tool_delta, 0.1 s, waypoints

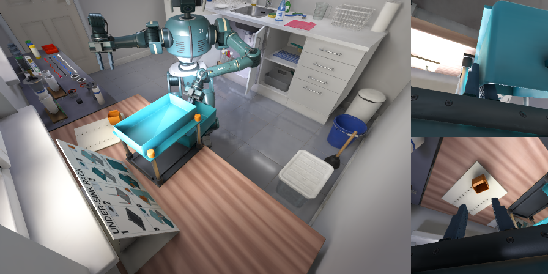R -517 460 968, 1 94 -33, 100 0 3, 42. L -103 666 876, -40 69 -60, 82 -1 -57, 4. Base. Camera 742, 0 71 70, 100 0 0

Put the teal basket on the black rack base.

R500500501 L496509504505498505496 B500500499
